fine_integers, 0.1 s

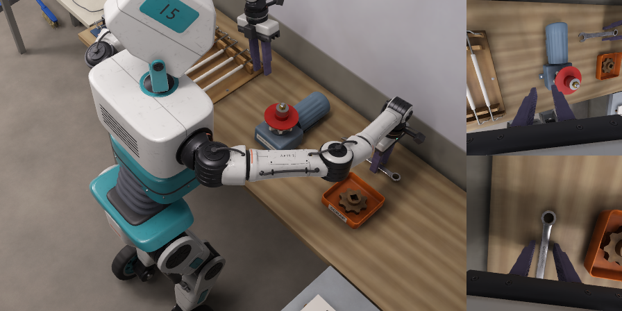R 598 -408 14, 0 0 -100, -100 -6 0, 42. L 444 -6 230, -5 -27 -96, 7 -96 27, 34. Base. Camera -497 -899 1495, 41 44 -80, 75 -66 2
59795,-40772,1415,22873,-21499,67,4164,44390,-633,23048,28656,980,-842,3394,0,0,0

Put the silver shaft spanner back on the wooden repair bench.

59793,-40763,1906,22872,-21495,65,4164,44154,-232,23302,28753,986,-836,3394,1,4,-3
